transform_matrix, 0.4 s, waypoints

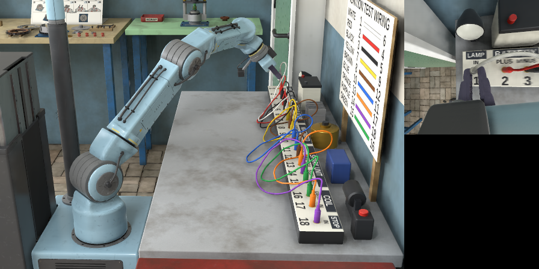R 583 507 80, 65 9 -76, 14 -99 0, 10. Base. Camera 412 -1302 597, -5 92 -38, 100 4 -1
matrix: 0.748 0.143 0.648 0.583 0.109 -0.990 0.094 0.507 0.655 0.000 -0.756 0.080; gripper: 0.010
base: 0.000 0.000 0.000

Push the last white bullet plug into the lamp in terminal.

matrix: 0.748 0.143 0.648 0.583 0.109 -0.990 0.092 0.507 0.655 0.002 -0.756 0.077; gripper: 0.000
